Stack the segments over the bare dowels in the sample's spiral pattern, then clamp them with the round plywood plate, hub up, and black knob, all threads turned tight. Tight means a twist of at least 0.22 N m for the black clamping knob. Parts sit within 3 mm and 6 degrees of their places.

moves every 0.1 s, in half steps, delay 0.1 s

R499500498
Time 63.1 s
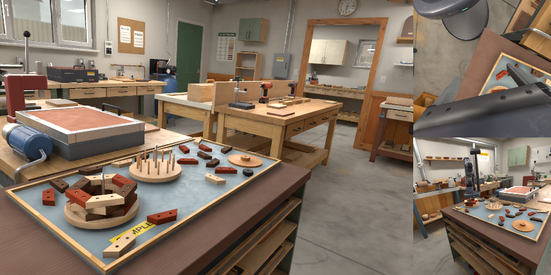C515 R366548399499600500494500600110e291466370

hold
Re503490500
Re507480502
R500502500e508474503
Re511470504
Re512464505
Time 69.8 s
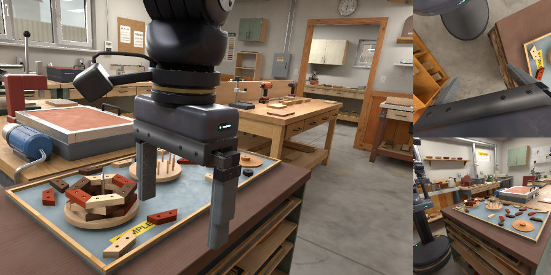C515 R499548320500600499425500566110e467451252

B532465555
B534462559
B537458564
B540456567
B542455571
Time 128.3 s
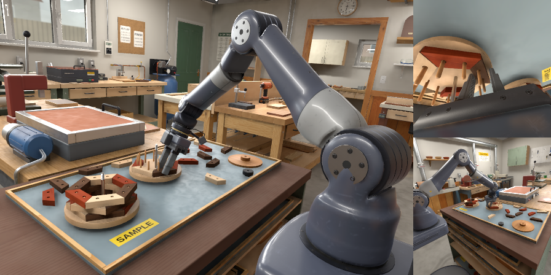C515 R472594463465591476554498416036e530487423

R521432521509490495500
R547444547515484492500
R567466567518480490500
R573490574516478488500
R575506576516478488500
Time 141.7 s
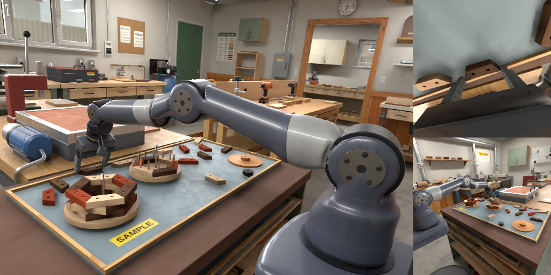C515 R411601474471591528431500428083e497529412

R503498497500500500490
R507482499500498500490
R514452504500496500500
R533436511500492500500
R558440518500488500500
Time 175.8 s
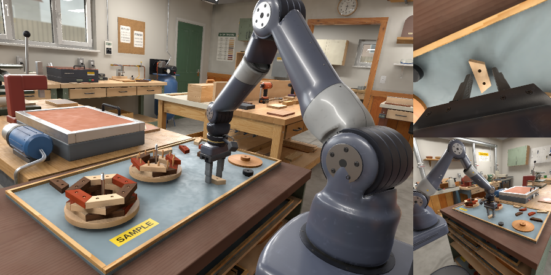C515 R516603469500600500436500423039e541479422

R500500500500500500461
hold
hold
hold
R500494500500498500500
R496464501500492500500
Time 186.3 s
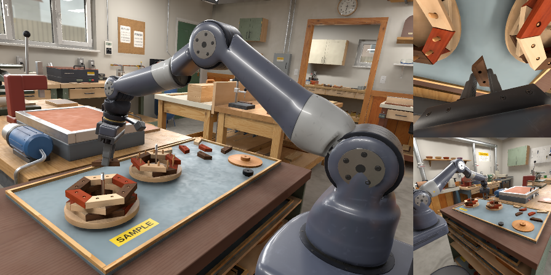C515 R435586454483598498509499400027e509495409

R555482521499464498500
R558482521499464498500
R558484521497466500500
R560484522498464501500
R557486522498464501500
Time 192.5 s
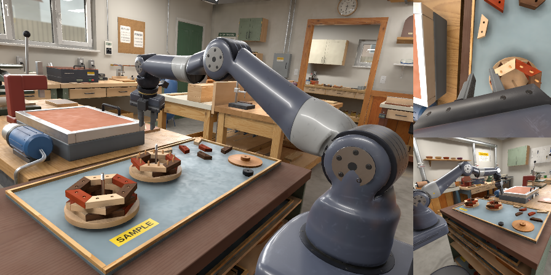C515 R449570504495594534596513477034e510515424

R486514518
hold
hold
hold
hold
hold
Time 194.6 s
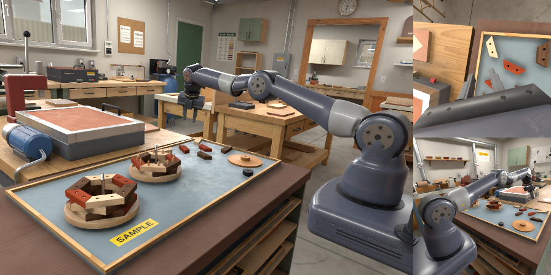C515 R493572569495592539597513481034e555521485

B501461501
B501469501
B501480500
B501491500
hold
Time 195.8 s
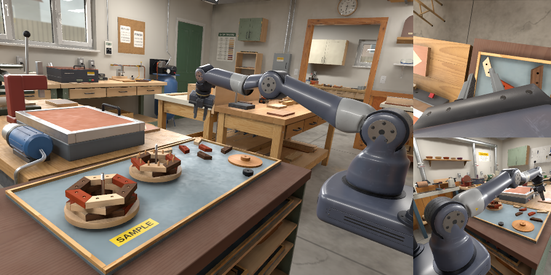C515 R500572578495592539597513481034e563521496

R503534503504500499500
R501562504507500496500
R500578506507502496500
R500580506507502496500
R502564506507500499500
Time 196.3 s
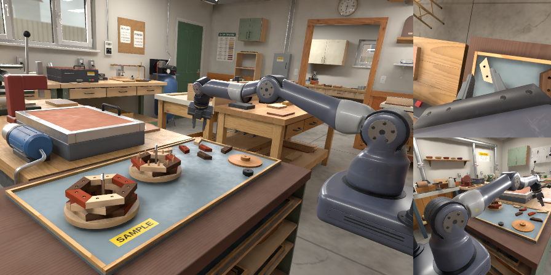C515 R499591580499589545598511481038e562528496

R503544503504500499500
R503528500
R502516499502500499500
R503508500
R503504500
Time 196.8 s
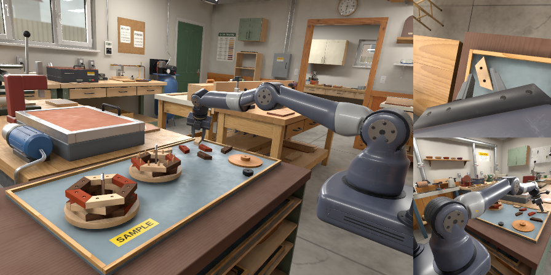C515 R500598580500589546598510481038e561532496

hold
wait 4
R502498499
hold
hold
R502504499501502504500
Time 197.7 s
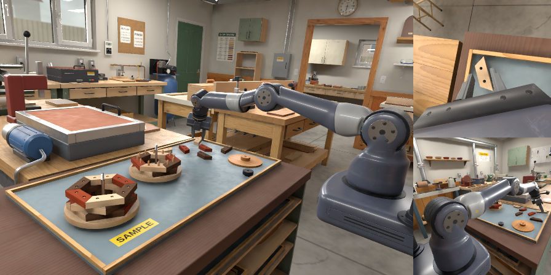C515 R499598580500589546598510481038e561532496

R502512499501502507500
R502512499
R502510499
R502508499
R503504500
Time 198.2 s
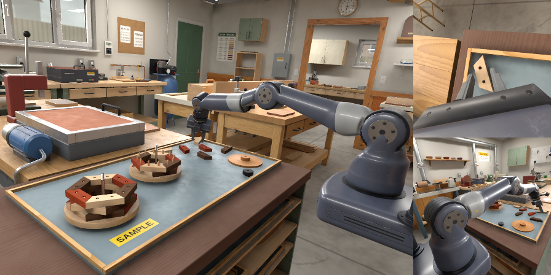C515 R499601580498588547597513480038e561531496

hold
hold
R503498497
hold
R502498499
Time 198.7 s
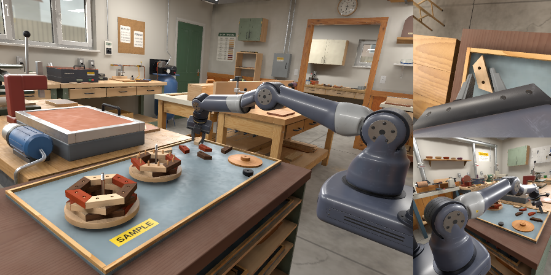C515 R499601580498588547597513480038e561531496

hold
hold
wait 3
R502498499500500500462
hold
hold
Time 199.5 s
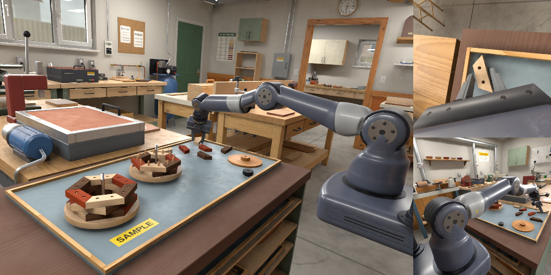C515 R499601580498588547597513480030e561531496

hold
hold
hold
R504484489500504500500
R505458469497510500500
R505442442496516501500
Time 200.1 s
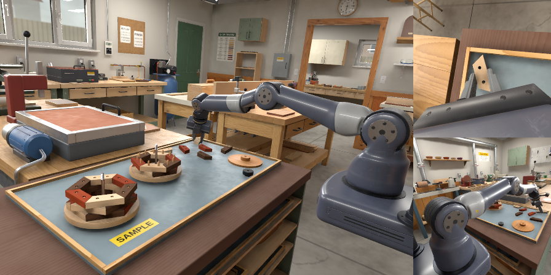C515 R499597578499589546596513476027e561526495

R505444418494524500500
R506452404495528497500
R505456397495530497500
R507458396496530498500
R507460396496530498500
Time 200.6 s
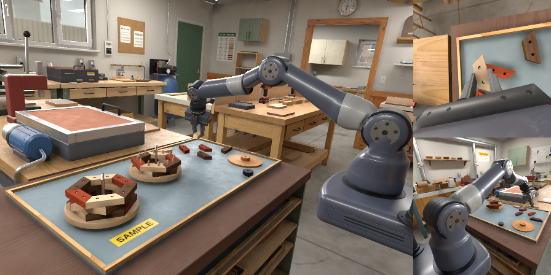C515 R500585555510590542589511455027e559504482

R507462396496530498500
R507462396497530497500
R507464396499530496500
R507464396499530496500
R507466396499530496500
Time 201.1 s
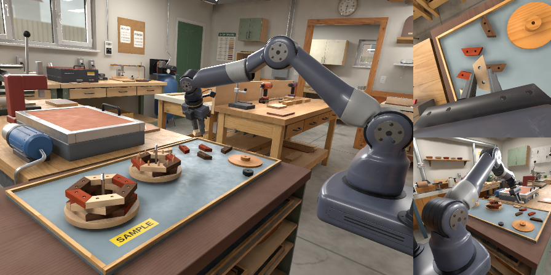C515 R501575527523590536573508432027e559493468

R505470394499528496500
R505476400502528496500
R506486412502524496500
R505496439500516497500
R503498473499508498500
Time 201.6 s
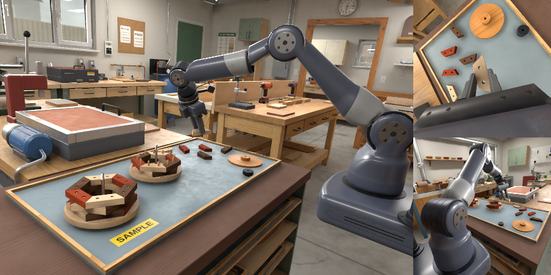C515 R501570501534589530555507417027e557490458

hold
hold
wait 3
R504498502
hold
hold
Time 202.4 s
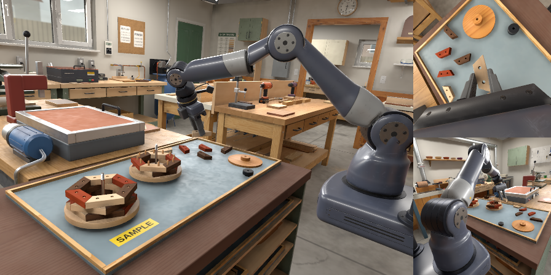C515 R501570499535589529553506415027e557490458

hold
B500504500
B500515500
B500529500
B500543500
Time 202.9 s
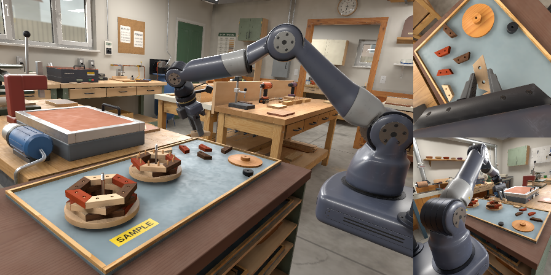C515 R498569495535589529553506415027e553490453

B500552500
B500557500
B500557500
B500551500
B500542500
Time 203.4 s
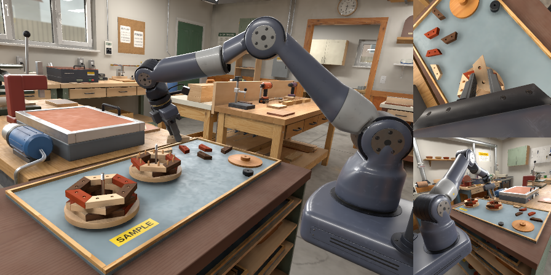C515 R479570471536589529553506416027e534490430

B500530500
B500514500
R505498503
hold
hold
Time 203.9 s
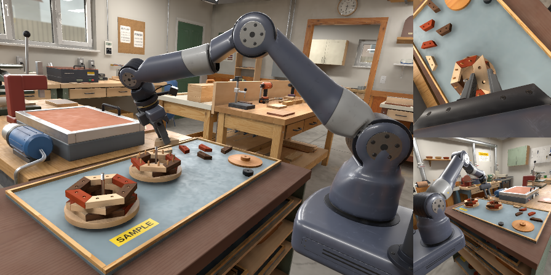C515 R475569466535589529553506415027e530490424

hold
hold
hold
hold
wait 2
R503508500
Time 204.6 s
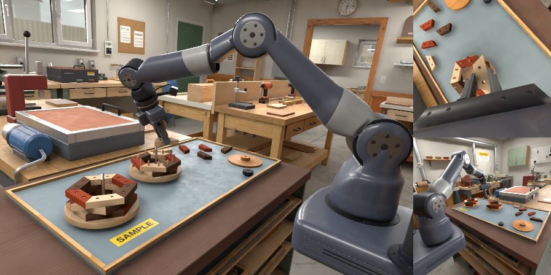C515 R474570465535589529553506415027e529490423

R502522499
R502540499
R502550499
R503544500
R504528499
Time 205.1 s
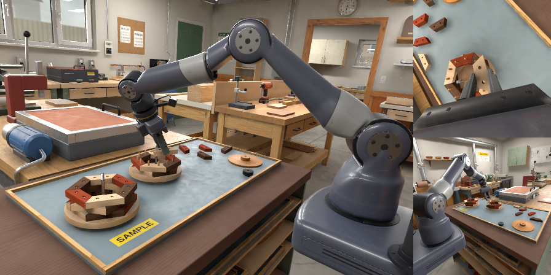C515 R474580465536589529553506415027e527494424

R503512500
hold
hold
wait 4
R502500499492502494500
R502502499484502488500
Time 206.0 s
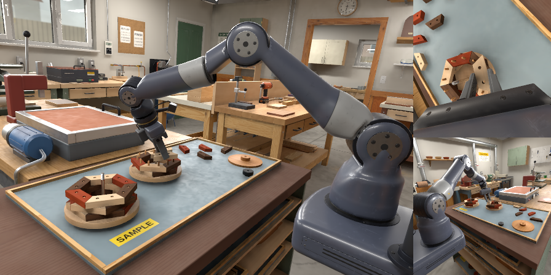C515 R474582465536589528553505415027e526496425

R500502500488502489500
R502500499
R503500497
hold
hold
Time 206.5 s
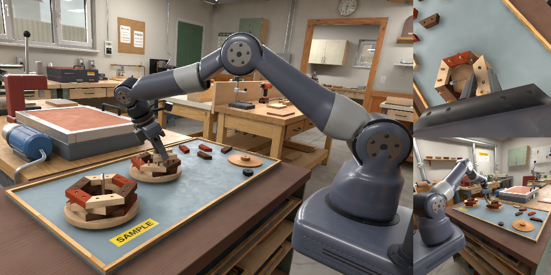C515 R473583464542588522552496415027e524500426

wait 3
R503500503
R503504503
R501508502
R503508500500498500500
R503510500
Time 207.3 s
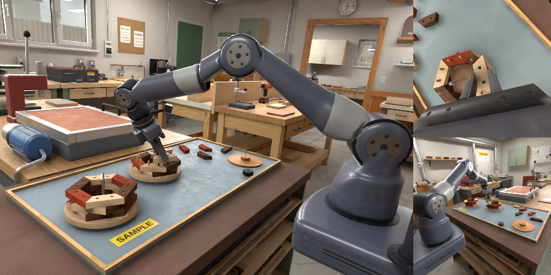C515 R473584465542588522552496415027e523501427

R503510500
R503506500
hold
hold
R504502499
R504506499
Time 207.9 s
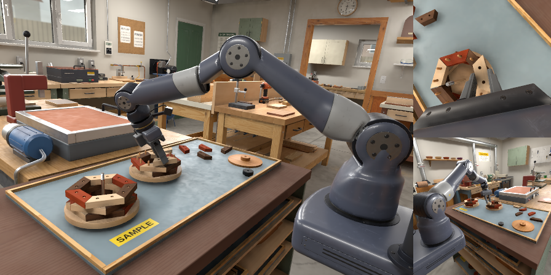C515 R473586465541588522553496415027e523502427

R504508499
R504506499
R504504499
hold
hold
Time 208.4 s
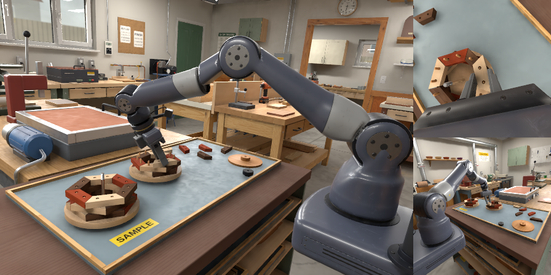C515 R473588465541588522553497415027e523502427

R504502499499500498510
R504502499499500498507
hold
hold
R503478500
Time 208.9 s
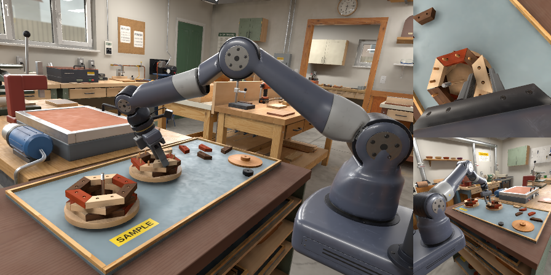C515 R474588464542588522553496415034e523503427

R501442502
R501412502500502503500
R503400503501504504500
R500418518505510509540
R494454545509518516540
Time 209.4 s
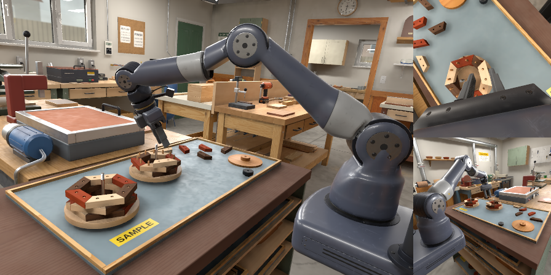C515 R473568466539589522549500413037e527494426

R493488565511526522540
R494504572511528525540
R493510570508528525540
R493514570508528525533
R493518568508528525500
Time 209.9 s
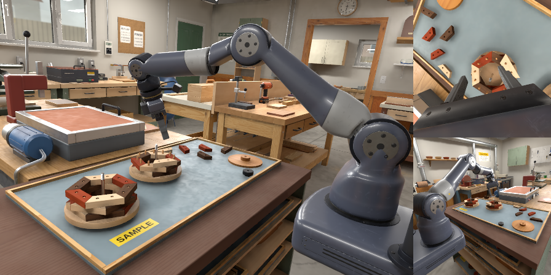C515 R471569485525594522524516404082e530495435

R493518568507530526500
R493520568507530526500
R493520568506528524500
R492522566504528526500
R492522566504528526500
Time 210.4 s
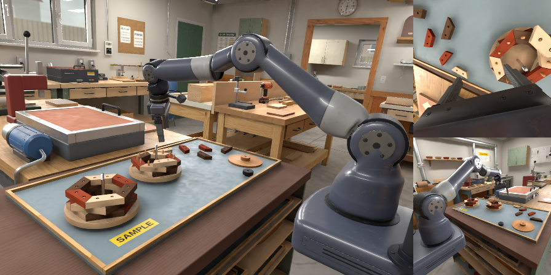C515 R468575503509597523491524403097e532500445

R493524568501530526500
R494526566501530526500
R492526563501530526500
R492526563498530525500
R493530562498528525500
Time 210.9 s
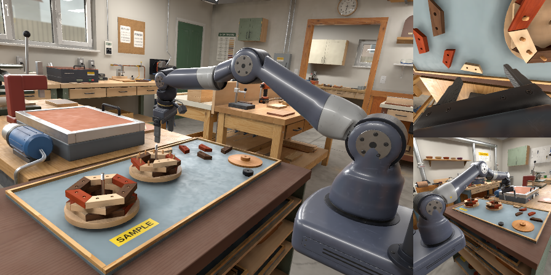C515 R466582522493597524459519411097e534509455

R493532562497528527500
R492536558496530525500
R494540556494530524500
R494538542496524522500
R498534525496516517500
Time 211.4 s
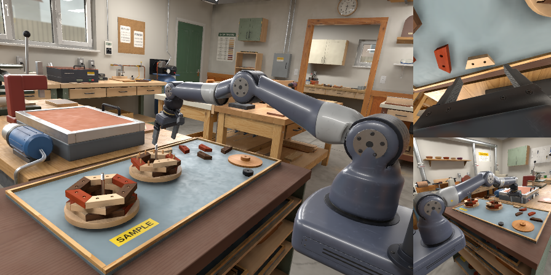C515 R464593537477594524434503425097e536524464

R498526510498510510500
R500518503
R502508499
hold
hold
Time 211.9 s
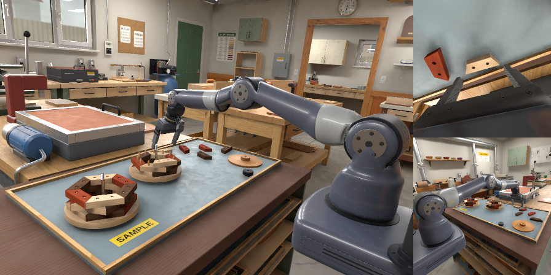C515 R463597538474594524431500428097e537527465

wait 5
R500504494
R500512494
R502518496
R503520497
R502514499
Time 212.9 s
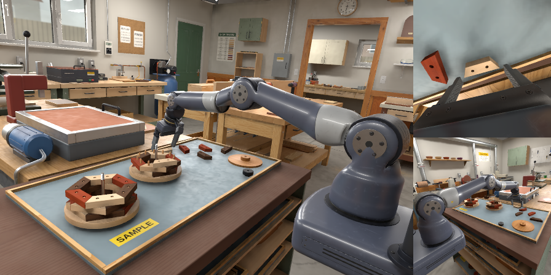C515 R463601537475594524431500428097e536528465

R502506499
hold
hold
hold
R503502500500500500493
R503502500500498500460
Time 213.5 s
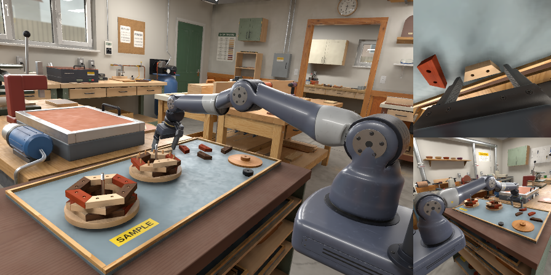C515 R463602537474594524431500428097e536529465

R503502500500498500460
R503500500500500500460
R502500499500500500490
R502494496500500500490
R500472484500504500490
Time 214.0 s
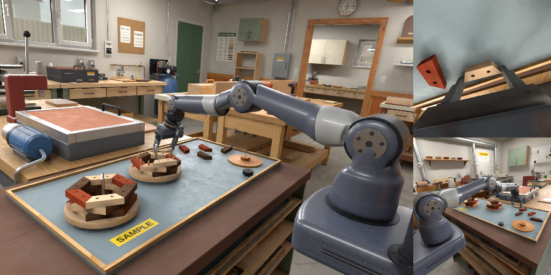C515 R463603538474594524431500427083e536529465

R495446467500508500500
R491436441500510500500
R489446421500512500500
R489452411500514500500
R487456410500514500500
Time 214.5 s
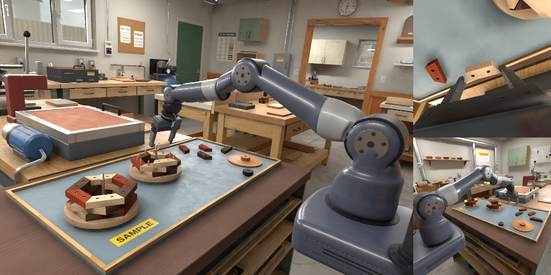C515 R461590523477594526425500434083e535507454

R486460406500514500500
R486464406500516500500
R487470410497514500500
R488480420497512500500
R493500447500508500500
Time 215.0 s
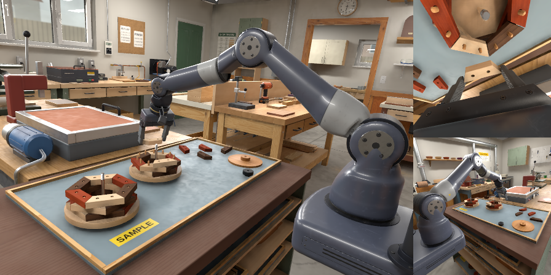C515 R456581499480594529417500445083e534493440

R499516474500504500500
R502514493
R502504499
hold
hold
hold
